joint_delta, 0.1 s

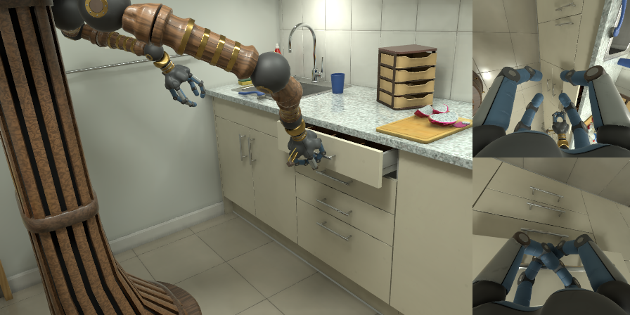R joints 34 66 -117 72 41 -34 8, 838 -146 769, 52 17 -84, 34 86 39, 0, tips 0 3 131, -1 6 151, -13 5 151, 4 -9 153. L joints 82 84 -117 137 31 -61 -63, 580 358 1019, 57 0 -82, 58 71 41, 57, tips 0 39 179, 38 0 179, 0 -39 179, -38 0 179. Torso joints 455. Base. Camera -214 -1323 1413, 47 81 -35, 84 -53 -8

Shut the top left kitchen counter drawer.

R491503501484520505489516t500487526i518491376m496531373r463502370 L500500500500500500500499t500500500i500500500m500500500 B500500500
